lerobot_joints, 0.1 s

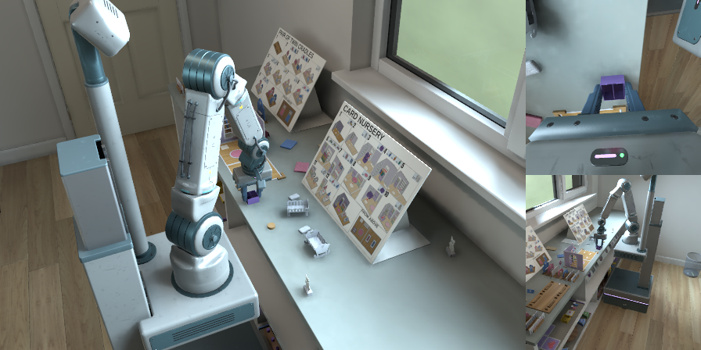R joints -30 13 11 141 25 20 108, 297 253 744, 0 24 -97, -100 1 1, 37. Torso joints 342. Base. Camera -103 -967 1710, 28 77 -57, 93 -37 -5
{"j1.pos": -30.1, "j2.pos": 12.5, "j3.pos": 10.7, "j4.pos": 140.6, "j5.pos": 24.9, "j6.pos": 20.0, "j7.pos": 108.3, "grip.pos": 34, "t1.pos": 341.8, "forward.pos": 0.0, "left.pos": 0.0, "turn_left.pos": 0.0}

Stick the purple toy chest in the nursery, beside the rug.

{"j1.pos": -30.5, "j2.pos": 11.7, "j3.pos": 10.3, "j4.pos": 140.4, "j5.pos": 24.3, "j6.pos": 21.0, "j7.pos": 109.0, "grip.pos": 31, "t1.pos": 341.9, "forward.pos": 0.2, "left.pos": 0.0, "turn_left.pos": 0.0}
